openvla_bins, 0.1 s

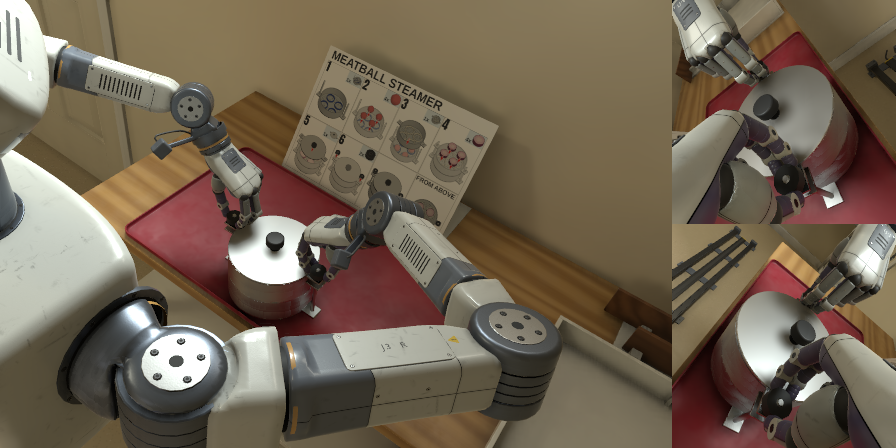R -30 82 1078, -13 69 71, -79 -50 35, 20, tips 15 29 124, 24 65 125, 6 63 124, -10 40 62, -21 39 56. L -192 -15 1146, -13 69 71, -84 -46 29, 20, tips 15 -29 124, 23 -65 125, 6 -64 124, -10 -40 61, -21 -39 55. Base. Camera 952, 12 -69 -71

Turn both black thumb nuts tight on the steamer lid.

128 128 128 125 143 143 14 128 128 128 128 128 128 128 128 128 128 128 127 127 127 127 127 129 128 125 142 144 15 128 128 128 128 128 128 128 128 128 128 128 128 128 128 128 128 128 128
